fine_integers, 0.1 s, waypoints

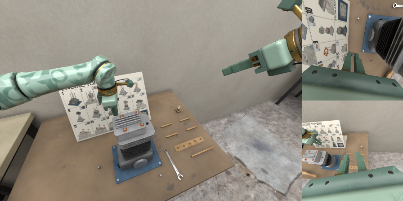R 494 -235 413, 60 40 -70, 57 -82 2, 22. L 531 162 189, 5 1 -100, -98 -21 -5, 10. Base. Head 0 41. Camera 182 0 566, 75 0 -66, 0 -100 0
49364,-23518,41348,-25820,-8160,-11033,2202,53135,16215,18903,-24132,19436,-454,1007,0,0,0,12,7219

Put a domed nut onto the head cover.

49352,-23480,41346,-25829,-8294,-11020,2202,50992,14637,24626,-20152,23253,-306,0,-5,8,2,-41,7219
